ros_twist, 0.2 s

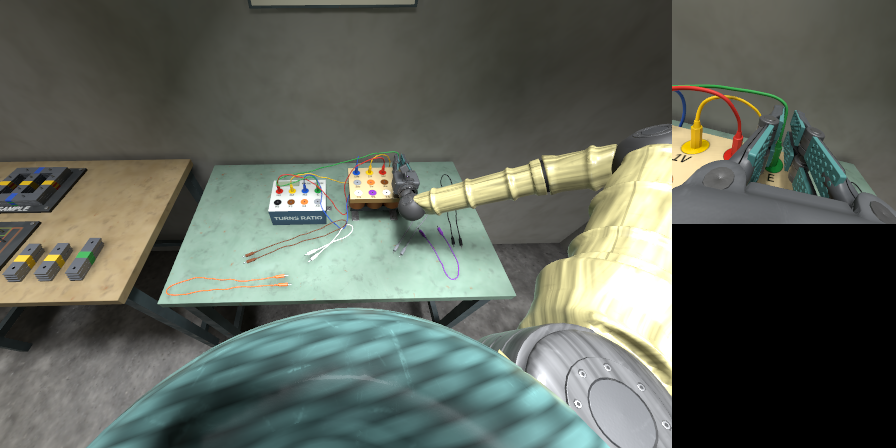R 772 -453 208, 97 -25 -3, -25 -97 -1, 12. Base. Head -16 53. Camera 122 -22 810, 58 -17 -80, -28 -96 0

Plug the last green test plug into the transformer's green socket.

twist: {linear: {x: 0.000, y: 0.000, z: 0.000}, angular: {x: 0.00, y: 0.00, z: 0.00}}
gripper: {position: 0.018}
cmd_vel: {linear: {x: 0.000, y: 0.000}, angular: {z: 0.00}}
head: {pan: 0.00, tilt: 0.00}
